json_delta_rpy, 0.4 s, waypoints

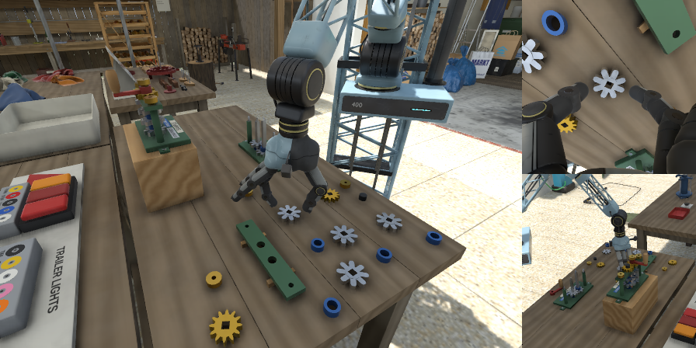R 680 -161 48, 0 0 -100, 9 -100 0, 60, tips 0 -43 176, 30 125 157, 0 41 178, -30 125 157. Base. Camera 1179 -36 436, -79 -31 -52, -36 93 -2

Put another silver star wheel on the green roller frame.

{"arm": {"position": {"x": -3.5, "y": -1.6, "z": -26.7}, "thumb": {"thumb_x": 0.0, "thumb_y": -0.4, "thumb_z": 0.0}, "index": {"index_x": 0.0, "index_y": 0.5, "index_z": -0.1}, "middle": {"middle_x": 0.0, "middle_y": 0.3, "middle_z": 0.0}, "ring": {"ring_x": 0.0, "ring_y": -0.6, "ring_z": 0.4}}, "base": {"forward": -0.2, "left": 0.0, "turn_left": 0.0}}
